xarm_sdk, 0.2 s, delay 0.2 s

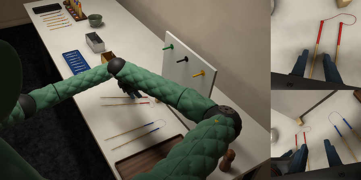R 845 69 177, 41 -29 -86, -79 -59 -18, 36. L 963 163 26, 18 -31 -94, -87 -49 0, 33. Camera -23 -352 1044, 67 34 -66, 46 -89 2
right.set_servo_cartesian([844.8, 69.5, 176.9, -168.5, -28.1, -59.0])
right.set_gripper_position(278)
left.set_servo_cartesian([963.1, 163.2, 26.3, -179.7, -20.7, -60.8])
left.set_gripper_position(256)

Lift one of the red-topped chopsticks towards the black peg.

left.set_servo_cartesian([964.7, 162.5, 16.4, -179.6, -21.4, -60.9])
